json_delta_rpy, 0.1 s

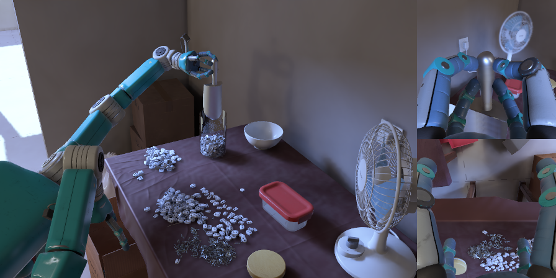R 349 65 162, 0 0 -100, 0 100 0, 126, tips 0 -73 123, 72 0 123, 0 72 123, -72 0 123. L 406 750 343, 96 -28 7, -25 -64 73, 23, tips 0 18 122, 21 0 123, 0 -19 123, -18 0 122. Camera 812 -530 849, -27 82 -51, 95 31 1

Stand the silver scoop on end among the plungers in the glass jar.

{"left": {"position": {"x": 0.3, "y": -0.1, "z": -15.6}, "grip": 0.07}}
